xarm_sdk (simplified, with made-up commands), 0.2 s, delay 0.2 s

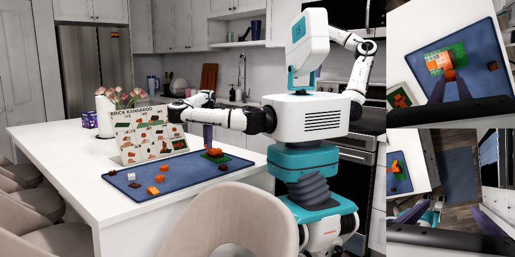R 356 -261 422, 0 0 -100, 0 -100 0, 128. L 445 268 84, 0 0 -100, -100 -6 0, 30. Base. Camera -1009 858 527, 92 -32 -22, -34 -94 -2
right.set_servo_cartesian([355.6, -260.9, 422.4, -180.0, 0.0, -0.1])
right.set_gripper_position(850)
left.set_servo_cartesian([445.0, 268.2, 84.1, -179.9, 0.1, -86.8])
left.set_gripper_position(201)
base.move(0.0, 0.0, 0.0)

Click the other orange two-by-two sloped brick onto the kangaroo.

right.set_servo_cartesian([355.4, -260.8, 422.5, -180.0, 0.0, -0.1])
left.set_servo_cartesian([451.3, 255.2, 84.3, -179.9, 0.0, -59.4])
left.set_gripper_position(0)
